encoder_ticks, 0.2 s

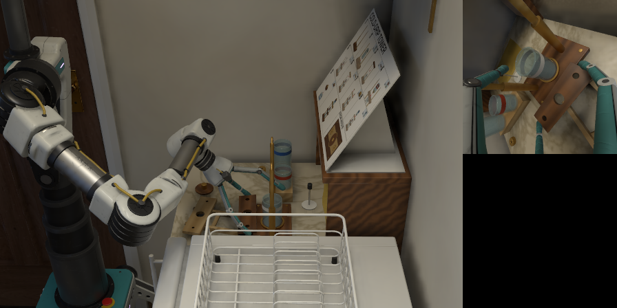R joints 62 33 -79 114 -159 82 76, 597 -28 56, 69 3 -72, -72 -3 -69, 175, tips 0 -83 200, 87 48 197, -88 49 197. Torso joints 324. Base. Camera 648 -1399 1134, -8 83 -55, 100 6 -4
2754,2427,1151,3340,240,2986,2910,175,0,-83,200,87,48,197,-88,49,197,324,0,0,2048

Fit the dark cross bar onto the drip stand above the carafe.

2763,2428,1159,3350,253,2998,2906,160,0,-83,200,77,47,200,-78,46,200,324,0,0,2048
